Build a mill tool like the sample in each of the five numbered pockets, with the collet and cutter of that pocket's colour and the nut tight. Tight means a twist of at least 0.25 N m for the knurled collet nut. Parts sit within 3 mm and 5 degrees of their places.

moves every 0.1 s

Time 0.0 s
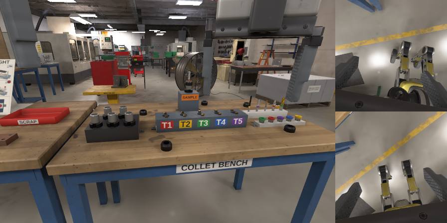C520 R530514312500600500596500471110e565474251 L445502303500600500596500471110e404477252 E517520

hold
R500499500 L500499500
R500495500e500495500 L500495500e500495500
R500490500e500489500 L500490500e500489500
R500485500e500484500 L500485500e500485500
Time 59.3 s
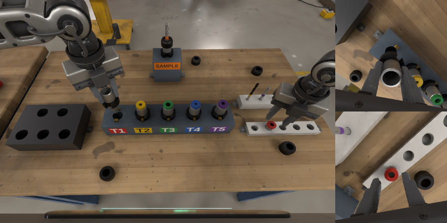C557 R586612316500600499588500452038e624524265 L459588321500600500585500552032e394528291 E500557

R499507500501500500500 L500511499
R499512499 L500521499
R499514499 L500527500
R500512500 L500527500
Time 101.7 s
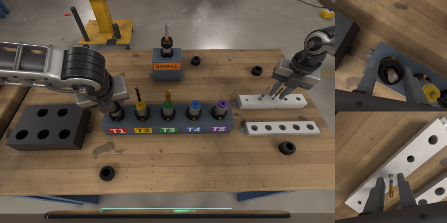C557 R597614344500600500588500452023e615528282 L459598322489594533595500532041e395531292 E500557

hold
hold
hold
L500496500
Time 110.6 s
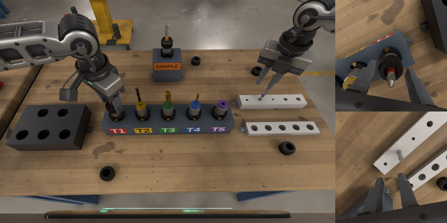C557 R576596341499600500588500452025e614521283 L459597321500600500421500561052e394537290 E500557

R522507507 L500500500500444500500
R511504504 L500500500500445500500e499502499
R504502502 L500500500500445500500
L500500500500445500500
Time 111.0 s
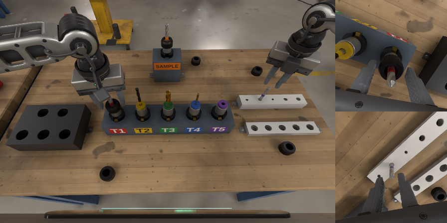C557 R585599344500600500588500452025e615523282 L459597321500600500404500471052e394538290 E500557

L500500500500445500500
L500500500500445500500
L500500500500445500500e500503499
L500500500500445500500
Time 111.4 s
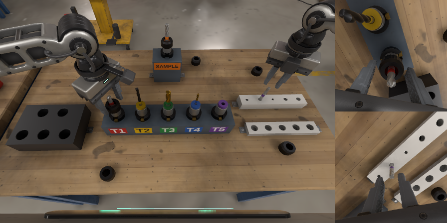C557 R585599344500600500588500452025e615523282 L459597321500600500457500410052e394540289 E500557

L500500500500444501500
L500500500500457500500
L500500500500479500500
hold
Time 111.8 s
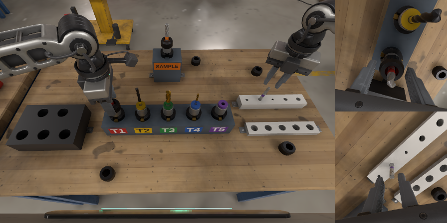C557 R585599344500600500588500452025e615523282 L459597321500600500515500401052e394542288 E500557

hold
R500504499
R500509499
R501516499
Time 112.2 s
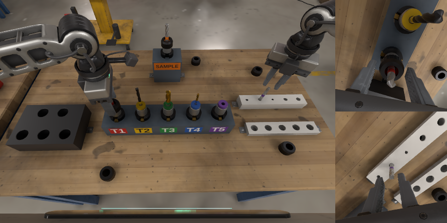C557 R585600344500600500588500452025e615523282 L459597321500600500516500401052e394542289 E500557

R501522500
R500525500
R500525500
R500519500
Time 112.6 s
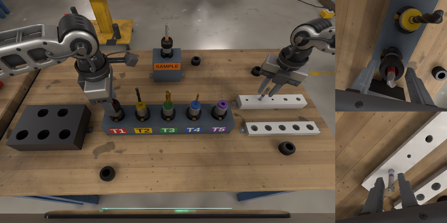C557 R585611344500600500588500452025e613527284 L459597321500600500515500401052e394542289 E500557

R500512500
R500506500
hold
hold
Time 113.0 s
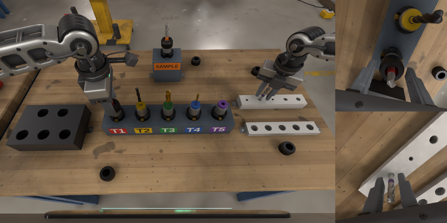C557 R585615344500600500588500452025e612529284 L459597321500600500515500401052e394542289 E500557

R500499500500499500475
hold
hold
hold
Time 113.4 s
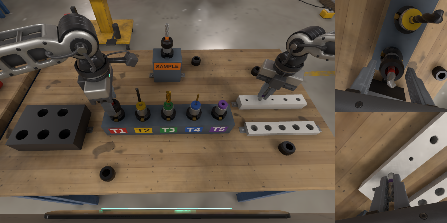C557 R585615344500600500588500453009e612529284 L459597321500600500515500401052e394542289 E500557

R500499500
R500493500e500493501
R500485500e502489498
R499471500 L500500500
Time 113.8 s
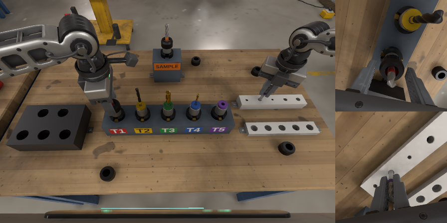C557 R585611343500600500588500453009e613527284 L459598321500600500515500401052e394543288 E500557

R498459499
R491452496
R481453492
R469463485
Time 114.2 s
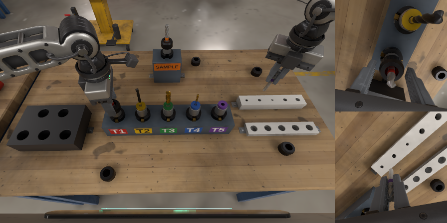C557 R579591341500600500588500453009e615520281 L459598321500600500515500401052e394543289 E500557

R459472480
R454477479
R453479478500500500500e490487510
R453480478e487487513
